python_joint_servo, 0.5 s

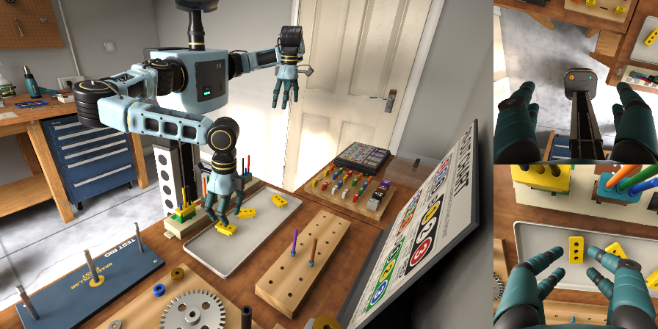R joints 74 78 -84 102 -95 81 115, 438 -406 64, -1 0 -100, 2 100 0, 33, tips 19 -25 131, 19 24 131, -19 24 131, -19 -25 131. L joints 103 31 -81 106 -75 101 -13, 408 68 262, 0 0 -100, 0 -100 0, 112, tips 19 66 131, 19 -66 131, -19 -66 131, -19 66 131. Torso joints 748. Base. Camera 738 -850 482, -42 78 -46, 88 48 2
right.servo_j([1.298, 1.368, -1.474, 1.773, -1.656, 1.419, 2.002])
right.gripper.move(0.033)
right.move_thumb(0.019, -0.025, 0.131)
right.move_index(0.019, 0.024, 0.131)
right.move_middle(-0.019, 0.024, 0.131)
right.move_ring(-0.019, -0.025, 0.131)
left.servo_j([1.797, 0.538, -1.422, 1.846, -1.308, 1.769, -0.223])
left.gripper.move(0.112)
left.move_thumb(0.019, 0.066, 0.131)
left.move_index(0.019, -0.066, 0.131)
left.move_middle(-0.019, -0.066, 0.131)
left.move_ring(-0.019, 0.066, 0.131)
torso.move(0.748)
base.move(0.000, 0.000, 0.000)

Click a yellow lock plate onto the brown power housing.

right.servo_j([1.295, 1.353, -1.542, 1.754, -1.676, 1.345, 2.016])
right.move_index(0.019, 0.025, 0.131)
left.servo_j([1.797, 0.538, -1.422, 1.845, -1.308, 1.769, -0.223])
